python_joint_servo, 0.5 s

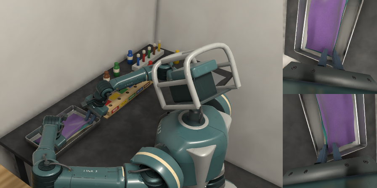R joints 92 27 -98 89 -101 65 -25, 564 -58 34, 34 19 -92, 94 -2 34, 17. L joints 98 41 -105 91 -92 58 -41, 573 163 38, 33 -21 -92, -94 2 -34, 17. Torso joints 294. Base. Camera -250 791 1031, 43 -69 -58, -84 -55 4
right.servo_j([1.613, 0.466, -1.704, 1.551, -1.765, 1.129, -0.441])
right.gripper.move(0.017)
left.servo_j([1.709, 0.711, -1.833, 1.593, -1.607, 1.017, -0.714])
left.gripper.move(0.017)
torso.move(0.294)
base.move(0.000, 0.000, 0.000)

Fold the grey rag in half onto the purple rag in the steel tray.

right.servo_j([1.627, 0.475, -1.698, 1.576, -1.760, 1.144, -0.429])
left.servo_j([1.725, 0.722, -1.827, 1.618, -1.605, 1.032, -0.702])
